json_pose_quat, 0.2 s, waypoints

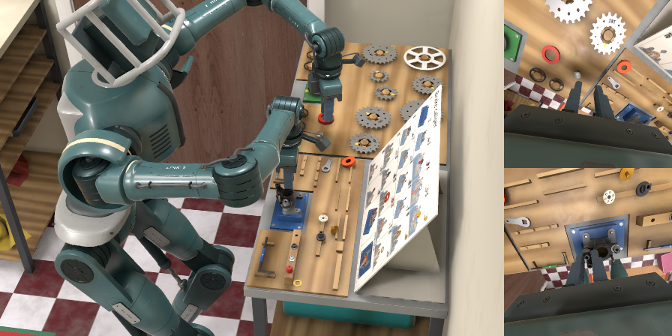R 401 20 79, 0 0 -100, 5 -100 0, 15. L 467 242 112, -1 -1 -100, 33 -94 0, 24. Base. Camera 630 -1411 1428, -16 73 -67, 98 17 -5
{"right": {"position": [0.401, 0.020, 0.079], "rotation": [0.000, 1.000, 0.027, 0.000], "gripper": 0.015}, "left": {"position": [0.467, 0.242, 0.112], "rotation": [0.002, 0.986, 0.167, -0.005], "gripper": 0.024}, "base": [0.000, 0.000, 0.000]}

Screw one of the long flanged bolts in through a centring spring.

{"right": {"position": [0.402, 0.022, 0.080], "rotation": [0.000, 1.000, 0.026, 0.000], "gripper": 0.000}, "left": {"position": [0.467, 0.243, 0.112], "rotation": [0.001, 0.985, 0.173, -0.004]}, "base": [-0.001, 0.000, 0.000]}
